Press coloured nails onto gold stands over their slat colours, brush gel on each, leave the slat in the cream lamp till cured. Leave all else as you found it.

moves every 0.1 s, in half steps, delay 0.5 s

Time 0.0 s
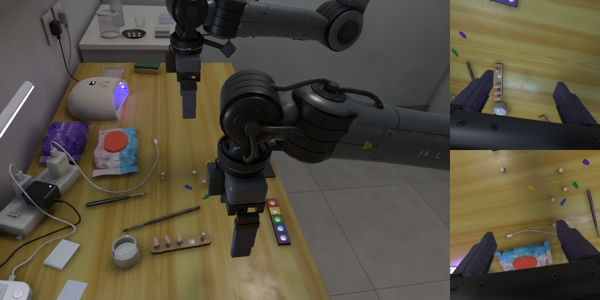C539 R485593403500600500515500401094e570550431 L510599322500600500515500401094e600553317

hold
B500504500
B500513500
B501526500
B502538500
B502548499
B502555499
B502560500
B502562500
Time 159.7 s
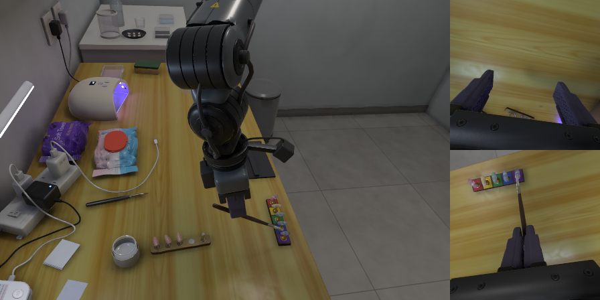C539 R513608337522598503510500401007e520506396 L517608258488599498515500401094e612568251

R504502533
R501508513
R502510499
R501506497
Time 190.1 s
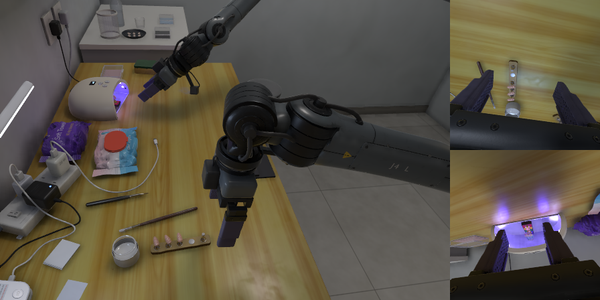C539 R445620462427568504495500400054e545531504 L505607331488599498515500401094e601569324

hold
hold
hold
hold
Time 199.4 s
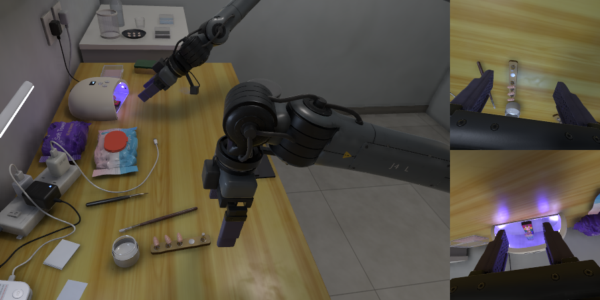C539 R445620462427568504495500400054e545531504 L505607331488599498515500401094e601569324

hold
hold
hold
hold
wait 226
done
